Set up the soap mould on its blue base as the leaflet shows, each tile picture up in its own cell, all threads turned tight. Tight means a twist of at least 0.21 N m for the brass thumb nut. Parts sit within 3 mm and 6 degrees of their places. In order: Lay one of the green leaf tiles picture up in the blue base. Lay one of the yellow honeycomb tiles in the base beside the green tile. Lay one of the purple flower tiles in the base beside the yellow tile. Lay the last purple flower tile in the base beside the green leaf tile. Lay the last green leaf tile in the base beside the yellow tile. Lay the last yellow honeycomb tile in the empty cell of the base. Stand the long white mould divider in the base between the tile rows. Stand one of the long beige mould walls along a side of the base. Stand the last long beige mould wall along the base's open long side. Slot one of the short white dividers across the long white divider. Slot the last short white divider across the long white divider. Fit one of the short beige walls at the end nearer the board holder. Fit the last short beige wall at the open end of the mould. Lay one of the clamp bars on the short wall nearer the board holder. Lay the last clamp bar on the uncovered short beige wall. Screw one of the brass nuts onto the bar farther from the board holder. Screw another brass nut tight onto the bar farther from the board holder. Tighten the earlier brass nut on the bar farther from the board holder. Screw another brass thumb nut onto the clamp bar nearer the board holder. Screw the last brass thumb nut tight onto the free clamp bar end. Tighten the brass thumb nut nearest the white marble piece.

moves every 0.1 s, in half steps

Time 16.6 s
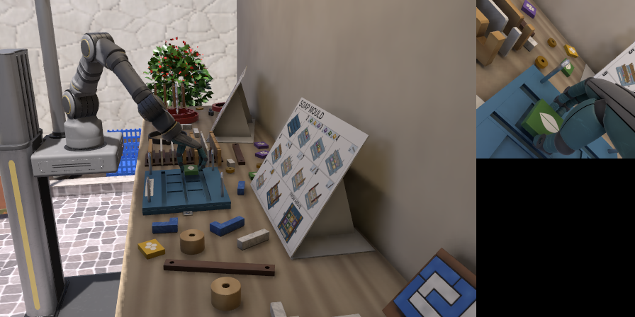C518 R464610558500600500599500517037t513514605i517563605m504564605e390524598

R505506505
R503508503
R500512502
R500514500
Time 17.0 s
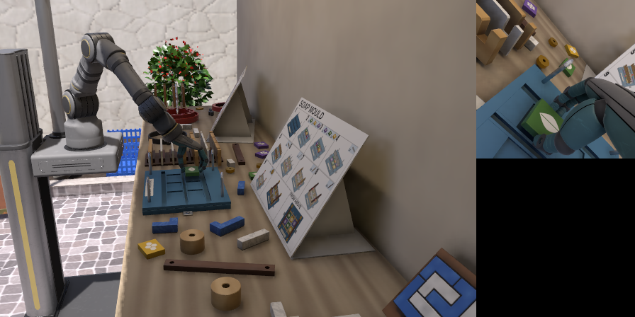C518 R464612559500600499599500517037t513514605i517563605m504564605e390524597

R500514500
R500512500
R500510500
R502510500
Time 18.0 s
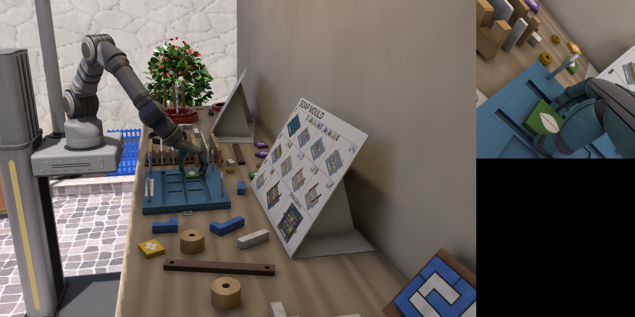C518 R464614558501600499599500517037t513514605i517563605m504564605e391526596

Rt500504500i500497500m500499500
Rt500499500i500501500m500501500
Rt500499500i500501500m500502500
Rt500499500i500502500m500502500
Rt500498500i500502500m500503500
Rt500498500i500503500
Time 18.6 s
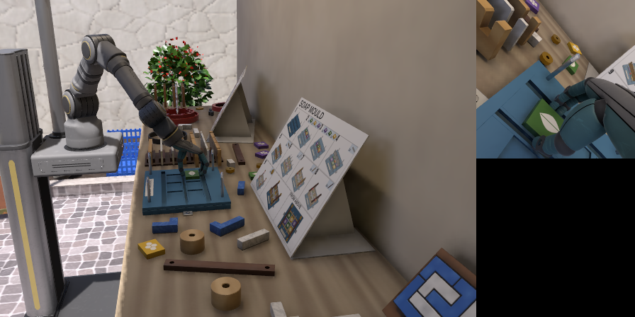C518 R464615559500600499599500517042t513511605i518566605m504566605e391526596

Rt500498500i500502500
R500496500t500497500
R500478500
R498452498500498500500
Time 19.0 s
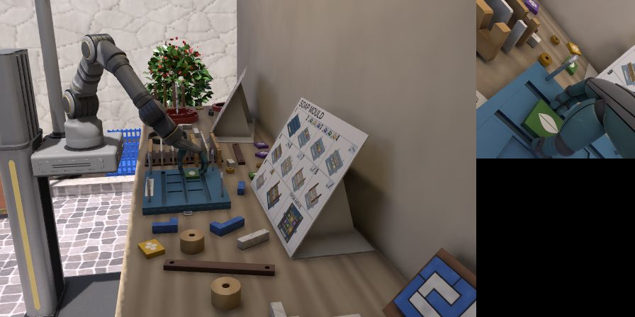C518 R464613559500600499599500517046t513509605i518567605m504568605e391525597

R494420491500492500500t500500499
R484402483500482500500t500501500
R473416471500470500500t500502500
R463444463500462502500
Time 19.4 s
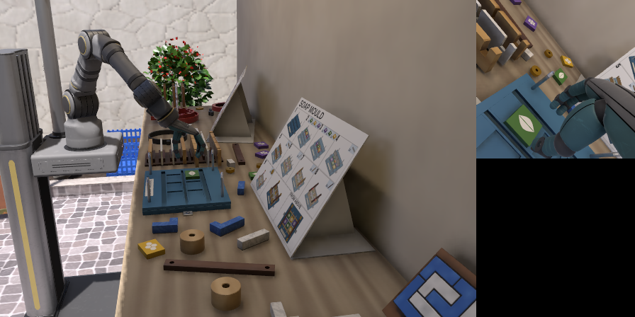C518 R461598555501600499596500529045t513510604i518567605m504568605e387522599

R460470457500456502500
R462482459500458502500
R468488466500464502500
R476492476500474502500
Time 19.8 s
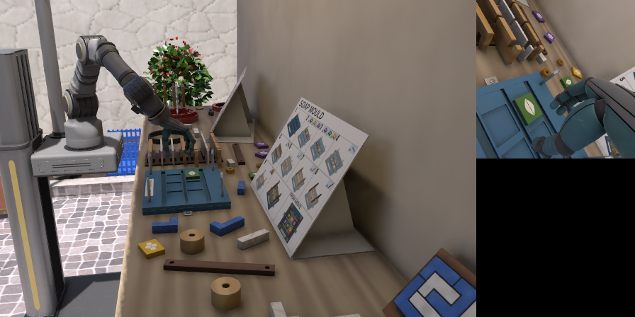C518 R455595548500600499586500551044t513511604i518567605m504568605e387526593

R487496488
R495498495500494500500
hold
hold
hold
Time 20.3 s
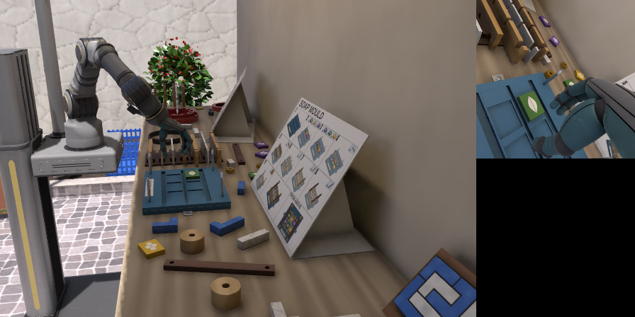C518 R454594547500600499584500555044t513511604i518567605m504568605e387528591

B499498500
B498491500
B496480500
B494468501
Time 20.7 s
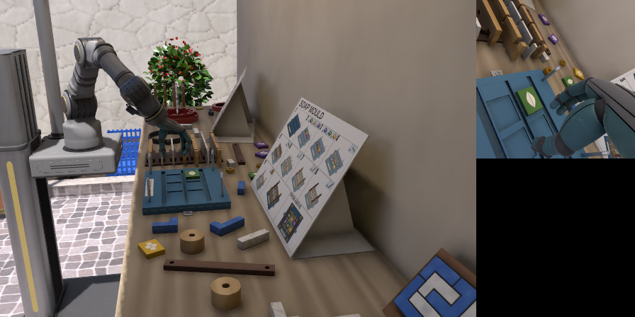C518 R454594543500600499584501554044t513511604i518567605m504568605e387528587

B491458501
B490449501
B488442500
B487436501
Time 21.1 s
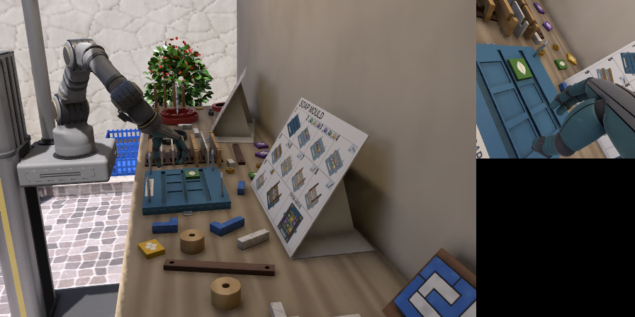C518 R453594521500600499584501555044t513511604i518567605m504568605e387528568

B486432501
B486429501
B485429501
B485430501
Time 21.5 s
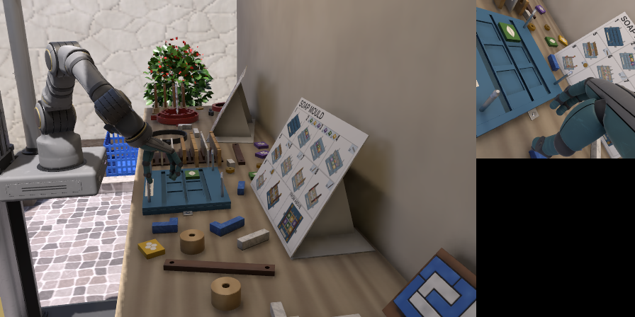C518 R453594492500600499584501555044t513511604i518567605m504568605e386528539

B486433501
B488438501
B489444501
B490452501
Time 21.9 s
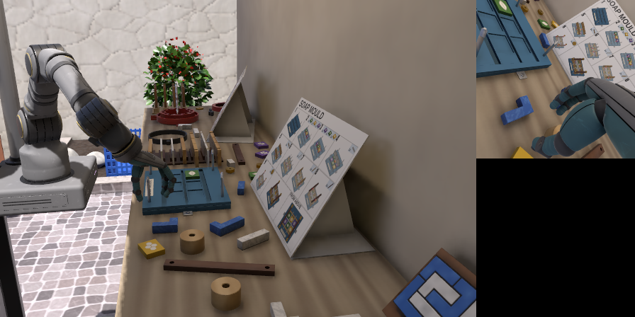C518 R452594468500600500583500555044t513511604i518567605m504568605e386528513

B492461501
B494472501
R501498506500500500500 B497483500
hold
